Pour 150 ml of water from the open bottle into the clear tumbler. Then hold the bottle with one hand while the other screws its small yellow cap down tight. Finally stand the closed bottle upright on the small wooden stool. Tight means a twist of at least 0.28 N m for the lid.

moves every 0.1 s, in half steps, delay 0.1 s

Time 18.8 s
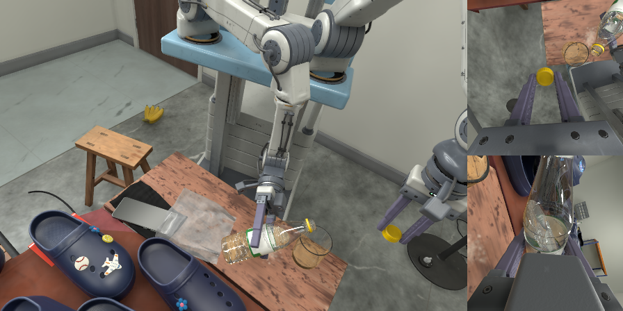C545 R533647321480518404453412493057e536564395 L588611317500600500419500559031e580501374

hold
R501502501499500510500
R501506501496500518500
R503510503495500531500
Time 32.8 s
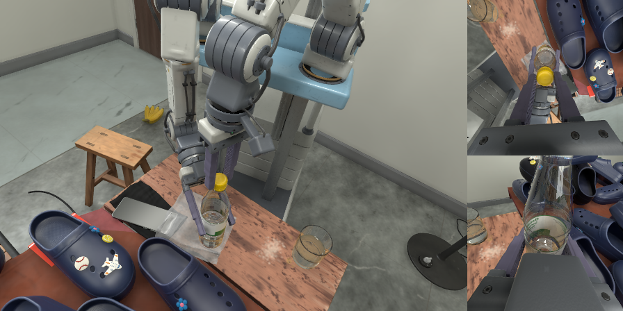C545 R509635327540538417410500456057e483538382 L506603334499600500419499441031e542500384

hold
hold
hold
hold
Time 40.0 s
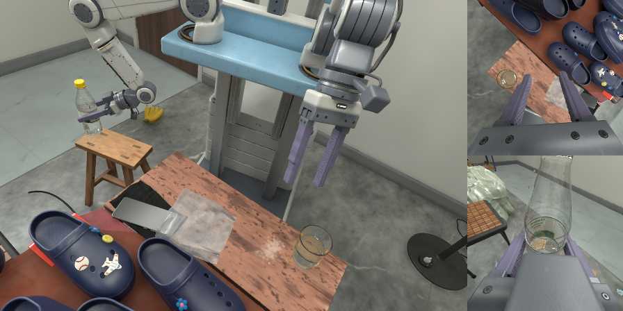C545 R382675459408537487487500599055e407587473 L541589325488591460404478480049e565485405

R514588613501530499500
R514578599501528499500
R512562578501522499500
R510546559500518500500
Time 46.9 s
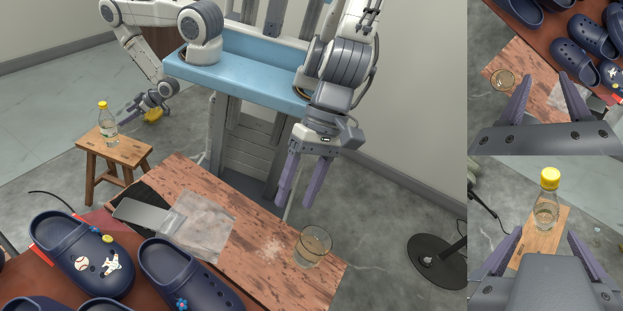C545 R411690479426567505507500600080e414594499 L541605325488591460404478480049e565501405

done
